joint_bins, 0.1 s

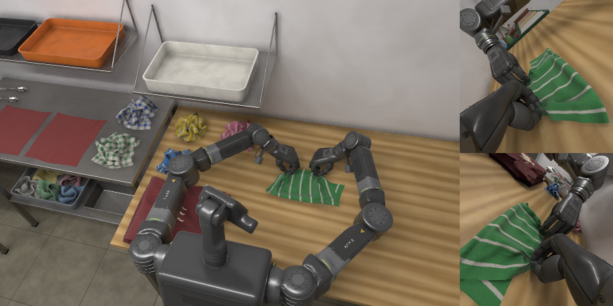R joints 97 38 -76 56 117 -84 -76, 625 -231 14, 0 4 -100, -4 100 4, 0, tips 16 45 121, 21 59 125, 4 57 124, -12 57 122, -28 59 109. L joints 100 5 -83 55 108 -62 -43, 610 -103 14, 0 -5 -100, -6 100 -5, 1, tips 16 -43 121, 20 -59 124, 4 -59 124, -12 -58 122, -28 -59 109. Torso joints 133. Base. Camera -302 -254 1293, 58 24 -78, 27 -96 -10

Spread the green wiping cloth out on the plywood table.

128 128 128 128 128 128 128 0 128 129 127 128 128 128 128 128 128 128 127 128 129 127 128 128 127 128 127 128 128 128 0 128 127 128 128 128 128 128 128 128 128 128 128 128 128 128 128 128 128 128
